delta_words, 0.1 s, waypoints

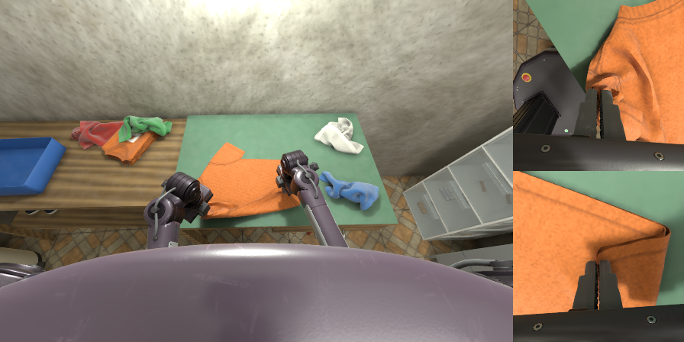R 116 712 320, 0 100 0, 34 0 -94, 2. L -189 658 208, 0 100 0, 53 0 85, 4. Base. Head 0 60. Camera 741, 0 87 50, 100 0 0

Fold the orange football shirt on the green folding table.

R right 9 up 20 near 15 cw 4 close 2 L right 4 down 5 near 11 tipaway 0 close 3 B500500500 E497500
